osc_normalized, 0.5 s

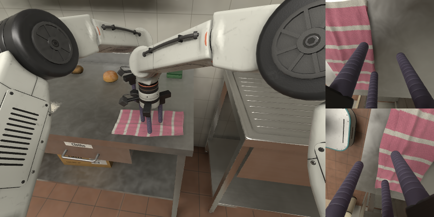R 580 120 954, -3 -1 -100, 43 90 -2, 63. L 747 192 953, -3 1 -100, 96 26 -3, 64. Camera 141 13 1417, 75 11 -65, 14 -99 0

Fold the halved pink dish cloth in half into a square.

[-0.069, 0.172, -0.054, 0.003, -0.049, -0.001, -0.09, -0.002, -0.157, -0.052, -0.011, -0.047, -0.269, -0.10]
